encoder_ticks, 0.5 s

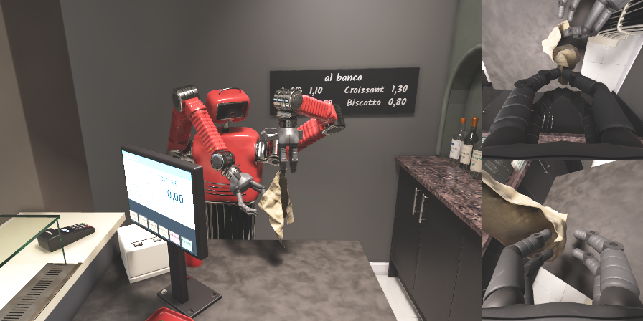R joints 157 -16 -139 106 158 12 135, 497 218 200, 48 66 -58, 47 -75 -47, 32, tips 18 -24 147, 18 25 146, -18 25 146, -18 -24 146. L joints 145 45 -112 82 -59 109 -135, 497 318 352, 0 1 -100, -98 -17 0, 0, tips 18 5 147, 18 -10 147, -18 -5 148, -18 6 148. Torso joints 369. Camera 1668 372 755, -94 -17 -30, -17 98 -3
3836,1861,466,3254,3840,2186,3580,32,18,-24,147,18,25,146,-18,25,146,-18,-24,146,3693,2558,769,2982,1379,3284,517,0,18,5,147,18,-10,147,-18,-5,148,-18,6,148,369

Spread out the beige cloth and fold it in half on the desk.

3836,1861,466,3255,3840,2186,3580,14,18,-14,147,18,15,146,-18,15,146,-18,-14,146,3693,2558,769,2982,1379,3284,517,1,18,-5,142,18,5,141,-18,11,140,-18,-11,140,369
